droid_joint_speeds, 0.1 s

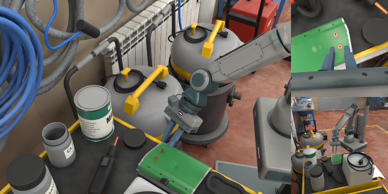R joints -72 21 -57 124 78 33 89, 501 256 992, 38 44 -81, 75 -66 0, 20. Torso joints 493. Camera 463 828 1760, 13 -69 -71, -98 -19 0

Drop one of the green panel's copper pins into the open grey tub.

[0.14, 0.18, 0.15, -0.06, 0.25, 0.03, -0.17, 0.82, 0.000]
